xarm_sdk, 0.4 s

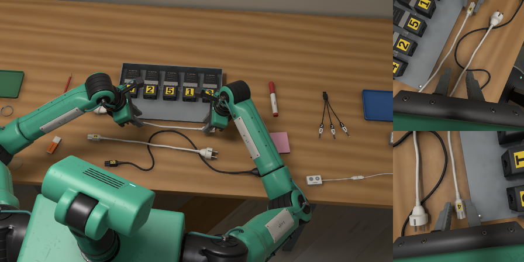R 622 -157 39, -2 38 -93, 100 6 0, 27. L 564 50 129, 14 -41 -90, -94 -33 0, 30. Camera -243 -230 1539, 49 6 -87, 13 -99 1
right.set_servo_cartesian([622.4, -156.8, 38.6, 179.9, -22.3, 93.5])
right.set_gripper_position(209)
left.set_servo_cartesian([564.2, 49.9, 128.9, -179.9, -25.6, -70.7])
left.set_gripper_position(232)

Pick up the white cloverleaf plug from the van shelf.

right.set_servo_cartesian([622.4, -156.7, 17.9, 179.8, -22.3, 93.5])
left.set_servo_cartesian([564.3, 49.8, 129.0, -179.9, -25.6, -70.7])
